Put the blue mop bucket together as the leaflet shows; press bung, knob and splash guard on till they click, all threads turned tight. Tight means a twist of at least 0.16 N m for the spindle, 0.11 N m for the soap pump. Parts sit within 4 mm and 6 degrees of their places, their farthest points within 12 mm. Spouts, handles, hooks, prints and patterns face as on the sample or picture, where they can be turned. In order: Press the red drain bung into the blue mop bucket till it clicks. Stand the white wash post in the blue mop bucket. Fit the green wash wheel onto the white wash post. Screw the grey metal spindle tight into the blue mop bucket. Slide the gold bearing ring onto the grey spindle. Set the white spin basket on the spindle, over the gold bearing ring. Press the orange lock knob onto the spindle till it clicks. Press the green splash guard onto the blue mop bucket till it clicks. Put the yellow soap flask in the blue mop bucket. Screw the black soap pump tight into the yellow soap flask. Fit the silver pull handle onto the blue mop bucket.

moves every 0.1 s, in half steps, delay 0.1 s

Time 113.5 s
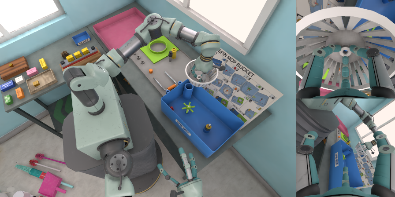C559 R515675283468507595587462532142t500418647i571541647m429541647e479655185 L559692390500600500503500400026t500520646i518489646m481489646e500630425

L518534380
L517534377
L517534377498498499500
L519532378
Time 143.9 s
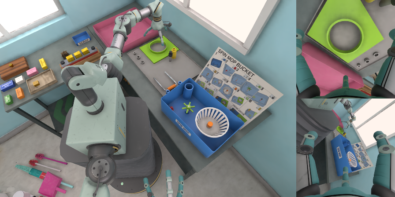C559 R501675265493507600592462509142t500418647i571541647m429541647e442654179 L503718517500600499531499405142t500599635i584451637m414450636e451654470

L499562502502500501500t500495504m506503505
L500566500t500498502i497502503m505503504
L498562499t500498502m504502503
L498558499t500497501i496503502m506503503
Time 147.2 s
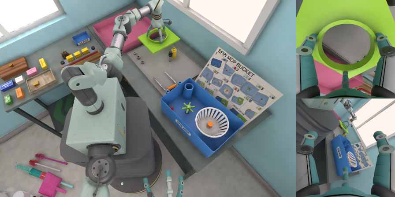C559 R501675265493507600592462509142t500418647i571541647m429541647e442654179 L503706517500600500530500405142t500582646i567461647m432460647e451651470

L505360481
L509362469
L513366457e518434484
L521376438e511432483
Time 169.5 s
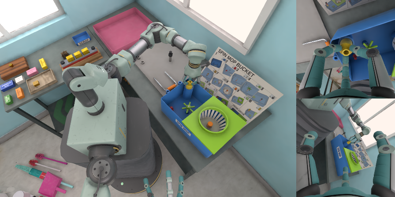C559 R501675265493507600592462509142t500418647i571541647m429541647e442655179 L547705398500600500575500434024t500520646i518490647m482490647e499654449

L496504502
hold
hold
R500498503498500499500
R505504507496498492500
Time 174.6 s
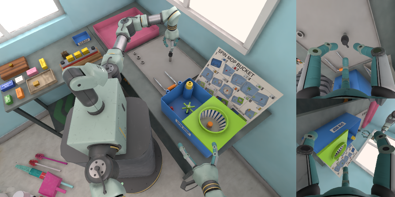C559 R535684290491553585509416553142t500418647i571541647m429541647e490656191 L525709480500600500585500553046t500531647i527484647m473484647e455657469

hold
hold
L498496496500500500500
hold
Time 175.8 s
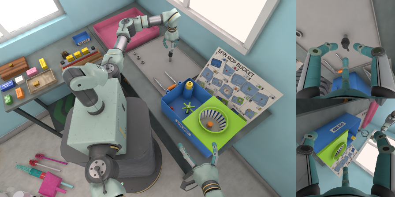C559 R535684290491553585509416553142t500418647i571541647m429541647e490656191 L525712481500600500583500555046t500531647i527484647m473484647e456658469

L497512498
L497528498500502500500
L497544498
L497550498
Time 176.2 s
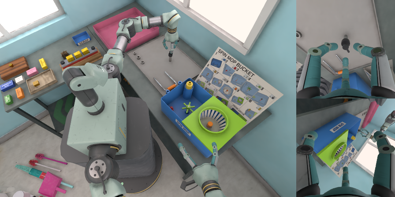C559 R535684290491553585509416553142t500418647i571541647m429541647e490656191 L525716481500600500584500555046t500531647i527484647m473484647e456658469

L498548499501502498500
L498542499
L498534499
L497526498
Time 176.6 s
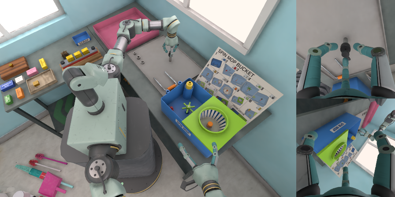C559 R535684290491553585509416553142t500418647i571541647m429541647e490656191 L525724481500600500584500554046t500531647i527484647m473484647e456660469

L497516498
hold
hold
hold
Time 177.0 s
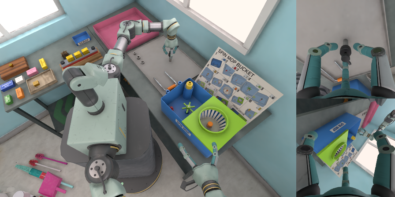C559 R535684290491553585509416553142t500418647i571541647m429541647e490656191 L525727481500600500584500554046t500531647i527484647m473484647e456661469

Lt500496500i496503500m504503500
L498498499t500495500
Lt500495500i495503500m505503500
Lt500495500i495503500m505503500
Lt500495500i495503500m505503500
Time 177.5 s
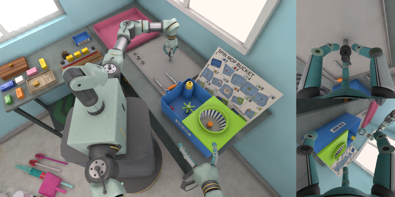C559 R535684290491553585509416553142t500418647i571541647m429541647e490656191 L525727481500600500584500554034t500525647i521488647m478488647e456661469

Lt500495500i495503500m505503500
Lt500495500i495503500m505503500
Lt500498499i496502498m504502498
Lt500492496i489506494m511506494
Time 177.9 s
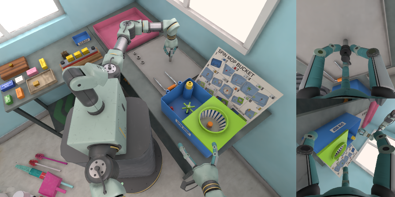C559 R535684290491553585509416553142t500418647i571541647m429541647e490656191 L525727481500600500584500554027t500521647i518489647m482489648e456661469

L498494499t500487494i483510490m517510490
L498478499t500485493i481511489m519511489
L498454499
L497430498
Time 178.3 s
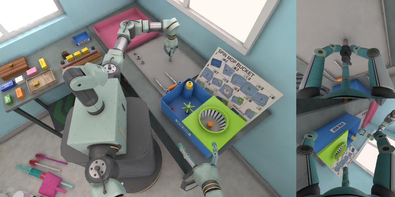C559 R535684290491553585509416553142t500418647i571541647m429541647e490656191 L525725481500600500584500554024t500520646i517490646m483490646e456661469

L498416496500498500500
L500410487501494498500
L503414477504486495500
L509426456506476492500
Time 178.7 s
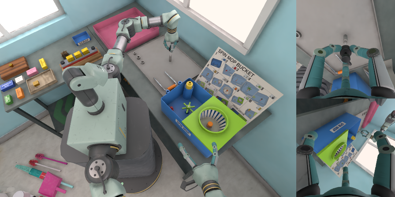C559 R535684290491553585509416553142t500418647i571541647m429541647e490656191 L526710479501600501583498556024t500520646i517490646m483490646e455657469

L513442439509466489500
L517456424510460487500
L518462420508458486500e511490496
L518464415507458485500
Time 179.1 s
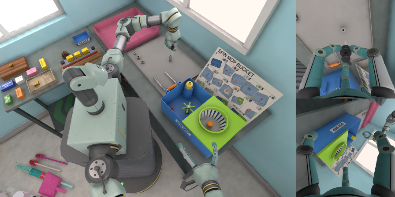C559 R535684290491553585509416553142t500418647i571541647m429541647e490656191 L529702468507599508568489573024t500520646i517490646m483490646e455656469

L518466415502458484500
L518468412500458484500
L520468414498458486500
L520468414496456486500
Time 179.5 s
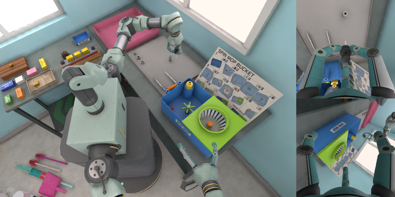C559 R535684290491553585509416553142t500418647i571541647m429541647e490655191 L532696454514598512546483587024t500520646i517490646m483490646e459655468

L521468412493456489500
L520468414490456490500
Re502500504 L520466414488458493500e562490480
L520466414487458494500e564488477
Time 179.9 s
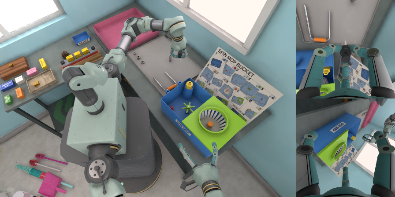C559 R535684290491553585509416553142t500418647i571541647m429541647e490655191 L536691439517598511521485597024t500520646i517490646m483490646e468654466

L520468414487458497500
L520468414486458502500
L521468415485458503500
L523468416485458506500e575478460
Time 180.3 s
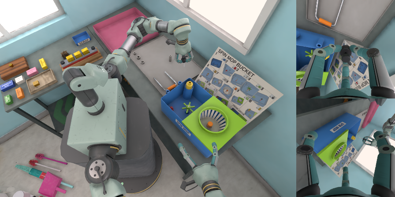C559 R535684290491553585509416553142t500418647i571541647m429541647e490655191 L540686426516598508499492600024t500520646i517490646m483490646e477653462

L523470416487458507500e572472457
L520472416489458511500e570466453
L520474416490458513500e571472449
L520480416490458515500e568472446
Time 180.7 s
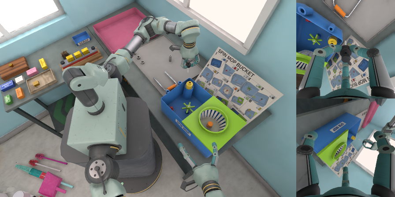C559 R535684290491553585509416553142t500418647i571541647m429541647e490655191 L544682411509600503474499597024t500520646i517490646m483490646e489648455

L519486421492462514500i483511490m517511490e567480444
L516506441494470511500e548494459
L507522465497482508500e529514477
L501524488e517522488
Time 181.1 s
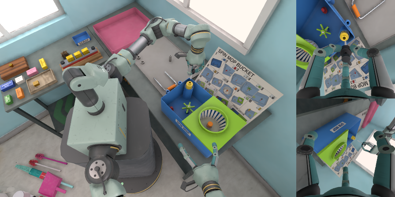C559 R535684289491553585509416553142t500418647i571541647m429541647e490655191 L547682398500600500453500588024t500520646i517490646m483490646e501645446

L497512498e509516495
Le505506497
hold
hold
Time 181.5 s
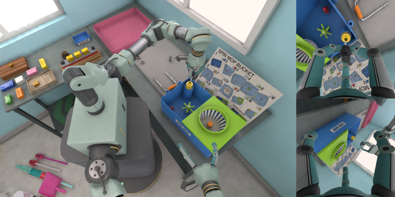C559 R535684290491553585509416553142t500418647i571541647m429541647e490655191 L547684397499600500453500588024t500520646i517490646m483490646e501647446

L499508502503500500500
L498518503504500501500
L496532502
L497538500
